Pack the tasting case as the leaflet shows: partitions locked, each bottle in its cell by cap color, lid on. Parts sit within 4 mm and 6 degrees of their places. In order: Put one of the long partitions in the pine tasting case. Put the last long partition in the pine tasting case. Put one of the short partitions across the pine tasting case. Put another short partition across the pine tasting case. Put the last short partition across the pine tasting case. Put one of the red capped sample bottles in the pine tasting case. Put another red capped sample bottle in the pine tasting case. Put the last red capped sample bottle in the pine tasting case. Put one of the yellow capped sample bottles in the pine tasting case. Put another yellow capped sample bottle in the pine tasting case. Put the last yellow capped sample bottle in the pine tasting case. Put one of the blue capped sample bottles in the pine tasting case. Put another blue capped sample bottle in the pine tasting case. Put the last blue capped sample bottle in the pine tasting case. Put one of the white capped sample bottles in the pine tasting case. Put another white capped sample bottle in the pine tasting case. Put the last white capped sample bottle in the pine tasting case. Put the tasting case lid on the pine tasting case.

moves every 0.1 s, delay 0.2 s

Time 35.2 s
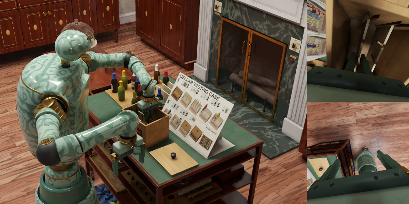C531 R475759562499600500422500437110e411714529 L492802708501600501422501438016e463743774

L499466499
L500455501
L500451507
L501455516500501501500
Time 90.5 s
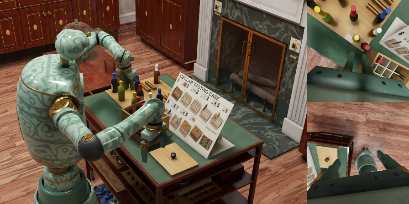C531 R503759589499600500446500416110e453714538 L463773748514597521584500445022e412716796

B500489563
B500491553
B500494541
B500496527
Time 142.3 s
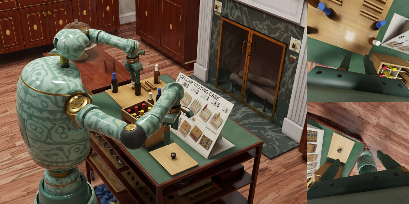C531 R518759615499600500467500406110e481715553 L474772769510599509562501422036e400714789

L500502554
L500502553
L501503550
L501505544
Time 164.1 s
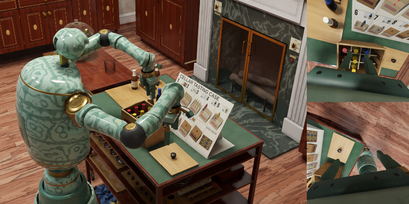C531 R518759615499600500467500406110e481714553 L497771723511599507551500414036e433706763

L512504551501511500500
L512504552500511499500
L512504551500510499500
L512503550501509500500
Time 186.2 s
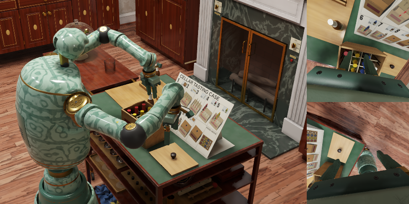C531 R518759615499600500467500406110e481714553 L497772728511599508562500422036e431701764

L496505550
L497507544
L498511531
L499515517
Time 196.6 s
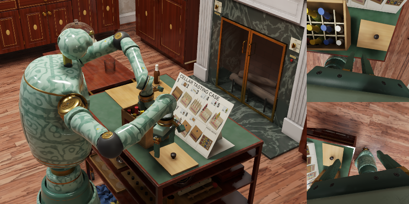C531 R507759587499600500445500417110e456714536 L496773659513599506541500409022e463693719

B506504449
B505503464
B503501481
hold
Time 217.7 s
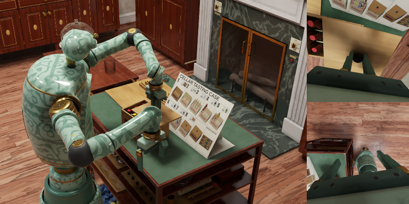C531 R497759570499600501432500426110e438715528 L499772688502600501560499420027e470698754

L494513509
L498511502
L499507501
L500503501
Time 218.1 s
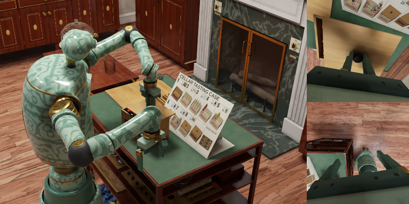C531 R497759570499600500432500427110e438715528 L495776695501600501562500422027e468700759

hold
L499500500
hold
hold
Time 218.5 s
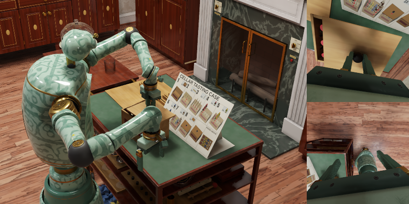C531 R497759570499600500432500426110e438715528 L495778695501600501562500422027e468701759

hold
hold
L494499508500500499500
L489500516
L486501521501500498500
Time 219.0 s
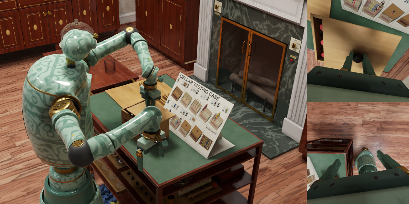C531 R497759570499600500432500426110e438715528 L494778696501600501562500422027e468701760

L487501520501500498500
L490503513
L494505505
L496504501500500500500
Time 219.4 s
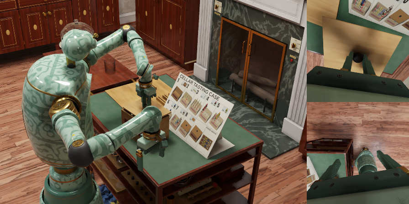C531 R497759570499600500432500426110e438715528 L489779704504600501562499422027e463701768

L495501500
L494500501
L495499501
L497500500500500501500
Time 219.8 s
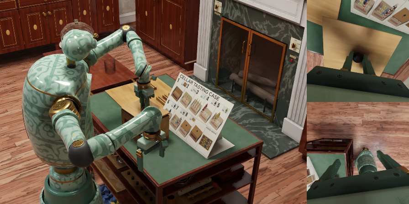C531 R497759570499600500432500426110e438715528 L487780704504600501562498421027e462702769

L497502500500500502500
L498503500500500503500
L498504500500500503500
L499504500
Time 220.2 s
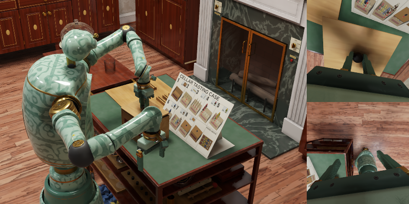C531 R497759570499600500432500426110e438715528 L487781704502600501562500421027e463702768

L500503499
hold
L500501500
hold
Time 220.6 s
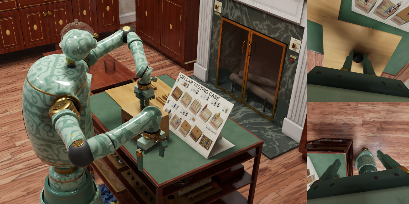C531 R497759570499600500432500426110e438715528 L487782704501600501562500421027e463703768

hold
L500499500
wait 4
L499500500500500500513
hold
hold
hold
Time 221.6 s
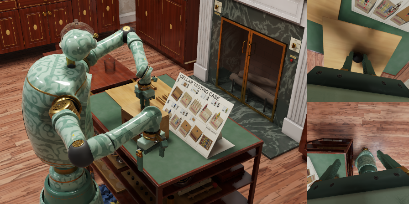C531 R497759570499600500432500426110e438715528 L487782704501600501562500421039e463703768

L500497500
L500489500
L500478500
L499466499
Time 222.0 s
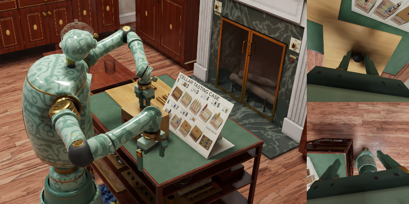C531 R497759570499600500432500426110e438715528 L487780704501600501562501422040e463702768

L496459498500501500540
L489458494500501500540
L481462488500500501540
L473472483500500501530
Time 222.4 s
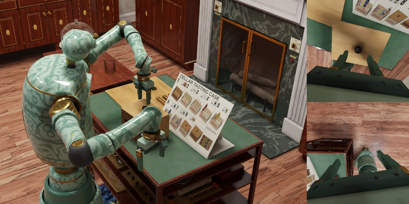C531 R497759570499600500432500426110e438715528 L486765703501600501562500421080e458693768

L470481482
L474488485
L482493489
L491497495
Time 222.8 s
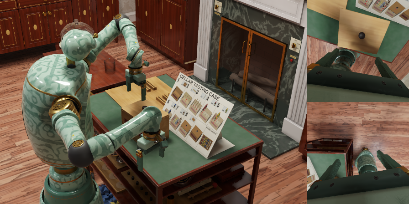C531 R497759570499600500432500426110e438715528 L475756696501600501562500421110e456684764

hold
L499500500500500500500
hold
hold
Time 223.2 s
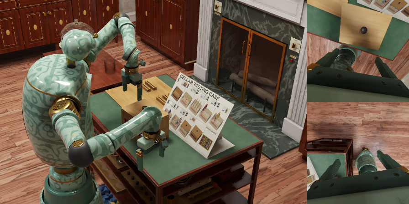C531 R497759570499600500432500426110e438715528 L473755695501600501562500421110e456683763

hold
hold
hold
hold
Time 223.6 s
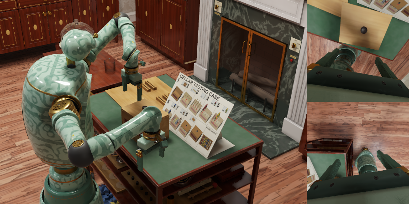C531 R497759570499600500432500426110e438715528 L473755695501600501562500421110e456683763

hold
hold
hold
hold
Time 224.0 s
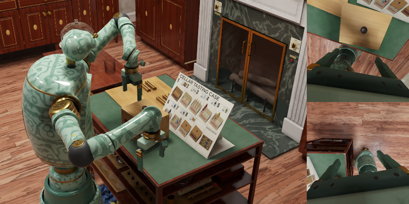C531 R497759570499600500432500426110e438715528 L473755695501600501562500421110e456683763

done
